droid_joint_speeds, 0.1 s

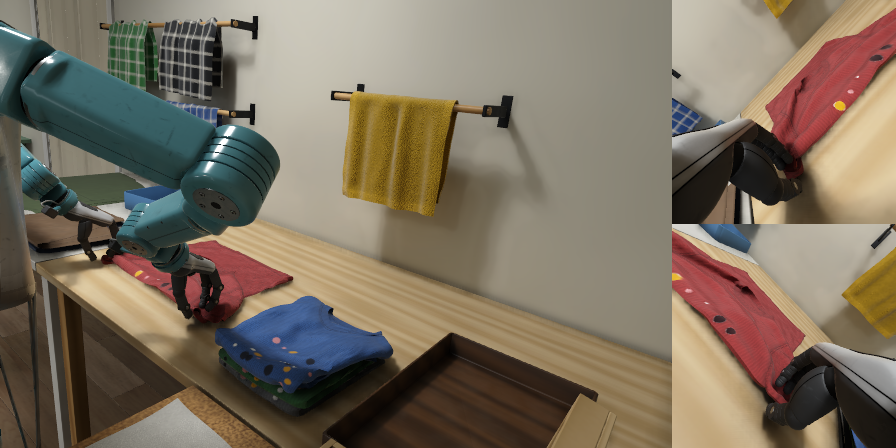R joints 70 53 -117 127 -1 -67 102, 378 -195 29, 7 1 -100, 99 10 7, 25, tips 15 27 124, 21 67 125, 4 67 125. L joints 63 54 -109 127 -1 -66 95, 378 188 28, 7 -1 -100, -99 14 -7, 24, tips 15 -27 125, 21 -66 125, 4 -67 125. Torso joints 315. Base. Camera -112 -892 462, 76 58 -28, 62 -78 8

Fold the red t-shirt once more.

[0.01, -0.01, 0.01, 0.04, 0.02, -0.05, -0.01, 0.71, -0.001, -0.024, -0.001, 0.000, 0.017, 0.000, 0.000, 0.017, 0.000, 0.00, 0.00, 0.00, 0.00, 0.00, 0.00, 0.00, 0.72, 0.000, 0.016, 0.000, 0.000, -0.017, 0.000, 0.000, -0.015, 0.000, 0.000, 0.000, 0.000, 0.00]
